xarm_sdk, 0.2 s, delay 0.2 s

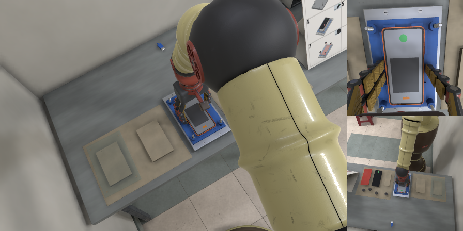R 507 -357 40, -1 1 -100, -46 -89 0, 81. Base. Camera 236 -27 900, 33 -29 -90, -82 -55 -13
arm.set_servo_cartesian([507.0, -357.3, 39.8, -179.8, 0.4, -27.3])
arm.set_gripper_position(519)
base.move(0.0, 0.0, 0.0)

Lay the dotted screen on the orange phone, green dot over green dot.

arm.set_servo_cartesian([507.2, -356.6, 48.9, -179.9, 0.4, -27.3])
arm.set_gripper_position(500)
